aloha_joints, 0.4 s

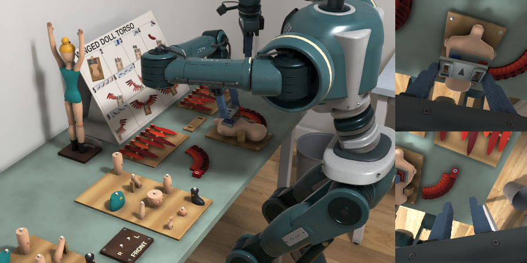R joints 89 54 -76 130 98 -101 44, 334 -188 198, 0 0 -100, 53 -85 0, 27. L joints 87 18 -97 110 -80 83 -87, 299 3 96, -27 -1 -96, 3 -100 1, 70. Torso joints 312. Base. Camera -338 1396 909, 41 -76 -50, -88 -47 1
[1.519, 0.309, -1.685, 1.926, -1.392, 1.443, -1.519, 0.64, 1.555, 0.945, -1.328, 2.270, 1.717, -1.758, 0.774, 0.25, 0.312, 0.000, 0.000, 0.000]

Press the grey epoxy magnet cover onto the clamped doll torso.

[1.489, 0.277, -1.687, 1.909, -1.422, 1.444, -1.544, 0.60, 1.550, 0.947, -1.332, 2.272, 1.709, -1.753, 0.773, 0.25, 0.315, 0.000, 0.000, 0.000]
